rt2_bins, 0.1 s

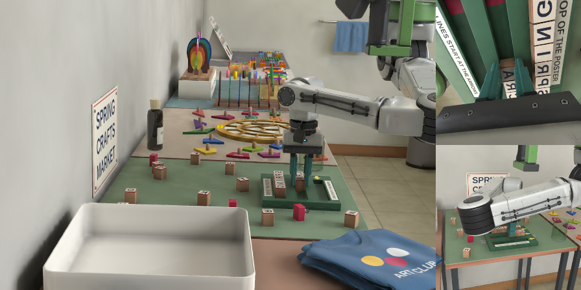R 596 163 37, 0 0 -100, 100 -1 0, 24. Base. Camera 769 1767 508, 2 -97 -24, -100 -3 3

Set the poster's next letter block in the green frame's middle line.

0 128 128 128 128 128 128 161 128 128 128
